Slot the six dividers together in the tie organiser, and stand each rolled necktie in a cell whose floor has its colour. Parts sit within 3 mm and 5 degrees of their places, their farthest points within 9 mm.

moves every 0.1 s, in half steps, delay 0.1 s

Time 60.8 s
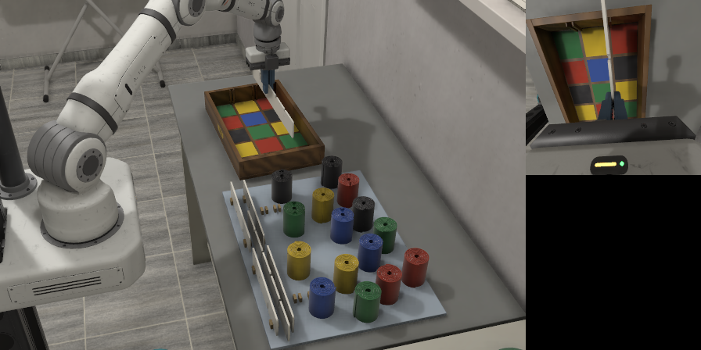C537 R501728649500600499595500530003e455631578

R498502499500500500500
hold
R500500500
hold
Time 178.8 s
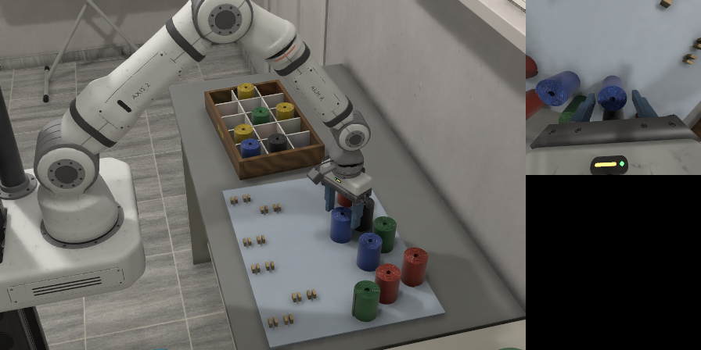C537 R541740529499600500435500576067e481611518

hold
hold
hold
hold
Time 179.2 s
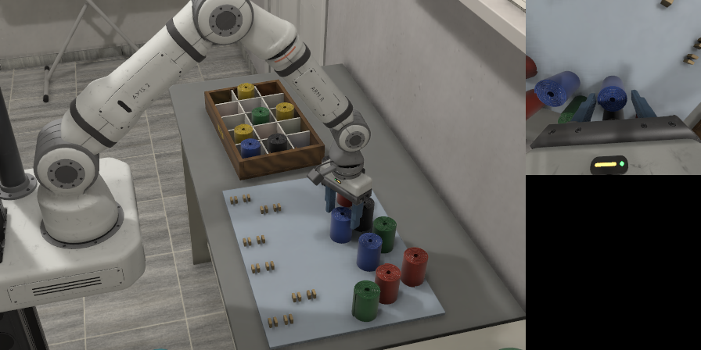C537 R541740529500600500435500576060e481611518

hold
hold
R498480499
R498456499500500500497
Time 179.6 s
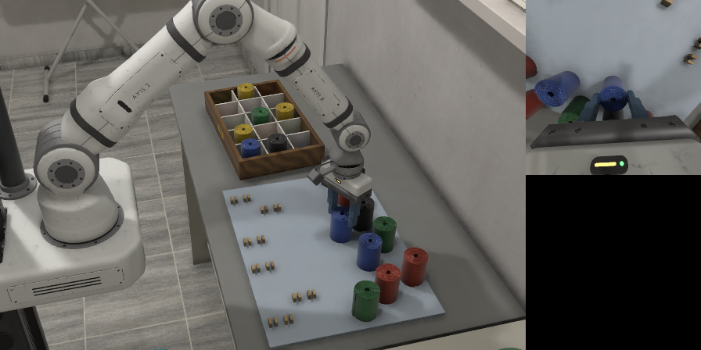C537 R541740529499600500435500576049e481611518

R500428500
R499408502
R497396507
R495398519
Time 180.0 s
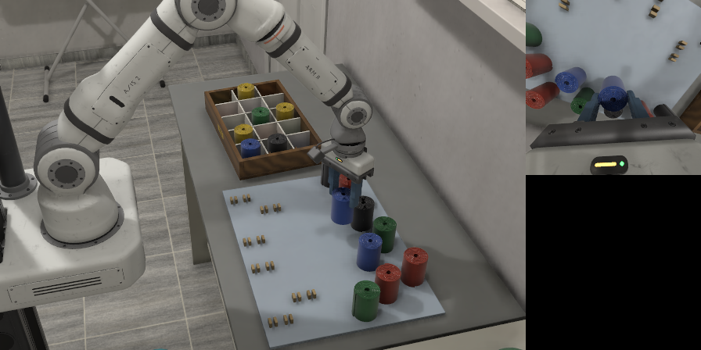C537 R541724530500600500435500576049e475604517

R489426552
R482460583
R477490602
R478506605
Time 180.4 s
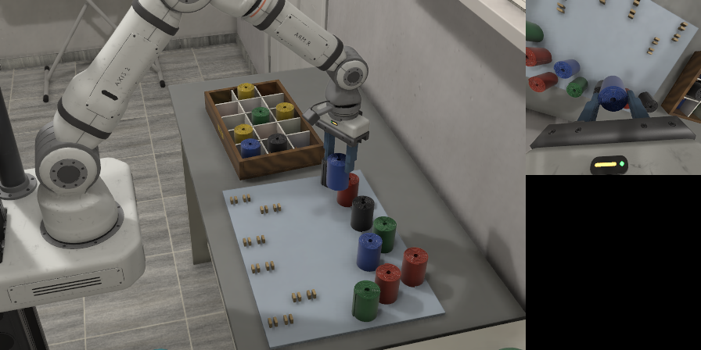C537 R538710542500600500435500576049e466597520

R478516605
R475518606
R475518606
R475516606
